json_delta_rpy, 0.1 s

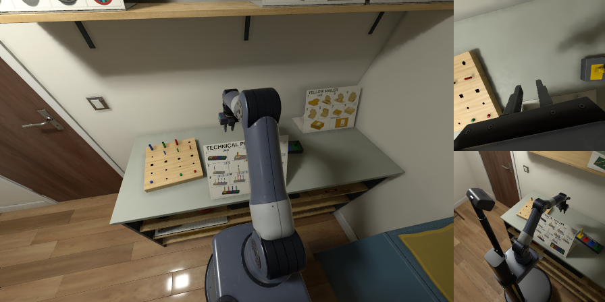R 675 20 1014, 15 1 -99, 10 -99 1, 30. Base. Head -9 49. Camera 18 141 1598, 64 -11 -76, -16 -99 0

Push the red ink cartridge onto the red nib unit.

{"arm": {"position": {"x": 3.2, "y": 23.4, "z": 0.3}, "rotation": {"roll": 0.0, "pitch": 0.0, "yaw": 0.6}}}
